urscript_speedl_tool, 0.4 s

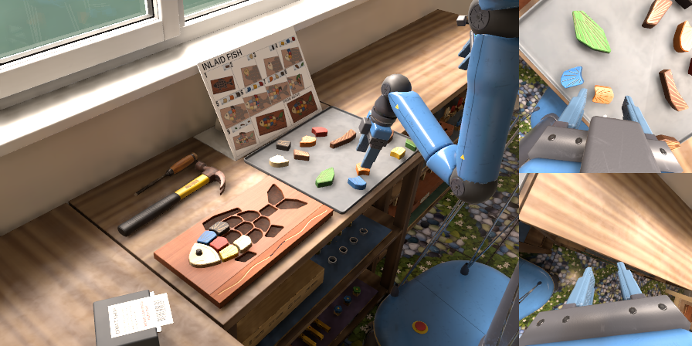R 667 676 1548, -19 87 44, 16 -42 89, 42. L 306 816 1201, -23 97 6, -2 -6 100, 65. Base. Camera 876, 1 59 81, 100 -1 0

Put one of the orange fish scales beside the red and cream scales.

speedl(in_tool([0.000, 0.000, 0.000, 0.00, 0.00, 0.00]), a=5) # right
rq_move(142) # right
speedl(in_tool([-0.005, -0.006, 0.025, 0.14, -0.50, -0.19]), a=5) # left
rq_move(79) # left
set_base([0.000, 0.000, 0.000])
